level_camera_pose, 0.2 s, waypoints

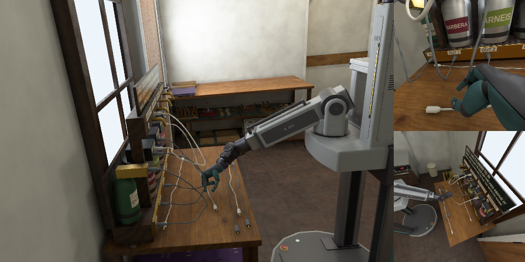R -3 739 1198, -8 68 -73, -99 0 11, 4, tips 15 31 121, 15 66 123, 7 35 84, -9 31 78, -18 32 70. Base. Camera 798, -3 34 94, 100 8 0
R499685550492568427401500511004t500500500i500500500m500500500r500500500l500500500 B500500500

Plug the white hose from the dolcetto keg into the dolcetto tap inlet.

R498683559488567427402503519008t500498501m500502502r499500500l500500501
